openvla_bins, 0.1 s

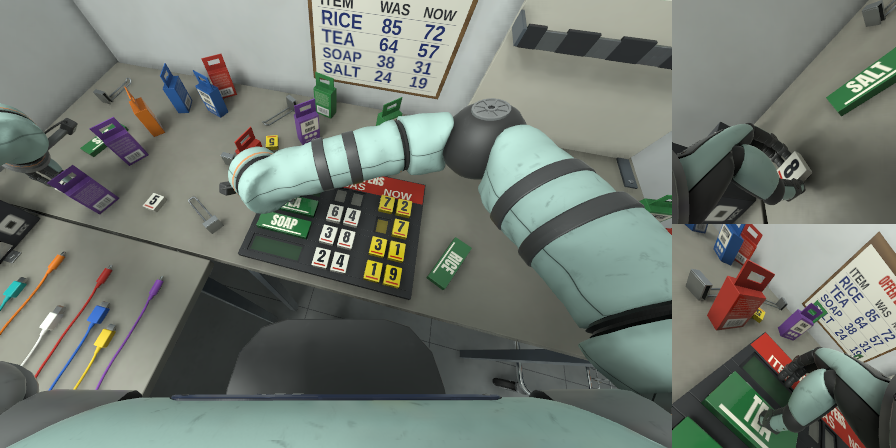R -87 -77 556, 1 41 91, 27 -88 39, 43, tips 13 11 105, 18 67 105, 3 67 106. L -614 -93 576, 1 45 89, 98 19 -10, 24, tips 13 -20 104, 18 -57 105, 4 -57 105. Base. Head 0 54. Camera 500, 0 -45 -89

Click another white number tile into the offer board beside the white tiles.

129 127 124 127 128 127 137 128 128 128 128 128 128 128 128 128 132 119 111 128 128 128 30 128 128 128 128 128 128 128 128 128 128 128 128 128 128
